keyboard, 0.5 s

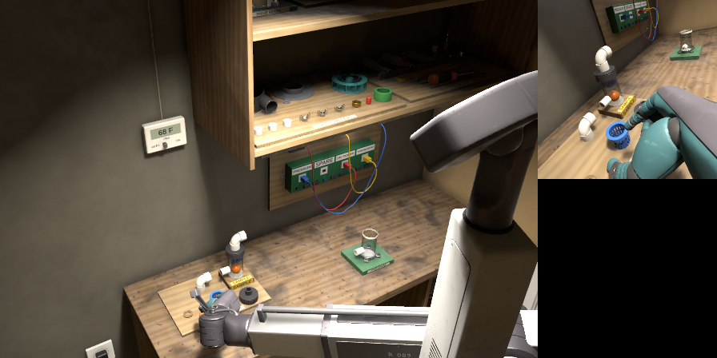R -157 1058 1062, -53 61 59, 75 0 66, 23, tips 15 18 122, 15 77 123, 6 36 87, -9 31 78, -18 32 70. Base. Camera 1160, 0 53 85, 100 0 0

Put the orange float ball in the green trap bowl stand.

> a17 f24 s18 x1
